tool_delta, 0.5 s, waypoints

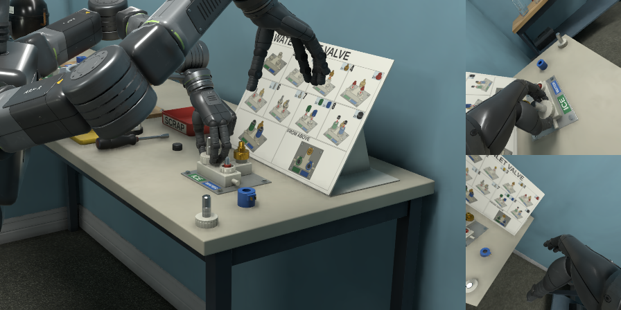R 84 281 1261, 0 100 0, 85 0 52, 96, tips 15 -12 123, 21 106 124, 4 106 125, -13 107 122, -28 104 102. L -45 517 1581, 0 100 0, -59 0 81, 33, tips 15 -23 124, 24 -71 126, 6 -71 126, -10 -41 56, -22 -41 51. Camera 564, 0 31 95, 100 -1 0

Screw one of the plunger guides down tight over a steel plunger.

R500500500 L498501500500500607485t500484496i499511498m500510497r499499500l500500500
